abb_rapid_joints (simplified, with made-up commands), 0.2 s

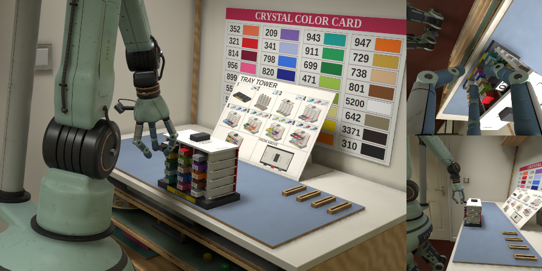R joints -35 -9 139 -19 36 48, 264 153 142, 19 0 -98, 98 1 19, 37, tips 0 -26 146, 23 13 146, -23 13 146. Torso joints 272. Base. Camera -480 -871 527, 64 72 -26, 76 -65 5
MoveAbsJ [-34.9,-9.4,139.2,-18.7,35.5,48.1], v10, fine, tool0;
g_MoveTo 36.5;
Set_thumb [0.0,-26.0,146.3];
Set_index [23.2,12.7,146.3];
Set_middle [-23.1,12.7,146.3];
Set_torso [272.0];
Set_base [0.0,0.0,0.0];

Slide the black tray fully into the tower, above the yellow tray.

MoveAbsJ [-32.9,-8.2,137.8,-18.0,35.4,45.7], v80, fine, tool0;
g_MoveTo 36.7;
Set_thumb [0.0,-25.3,146.4];
Set_index [23.3,12.0,146.4];
Set_middle [-23.7,12.5,146.1];
Set_base [0.0,0.2,0.0];
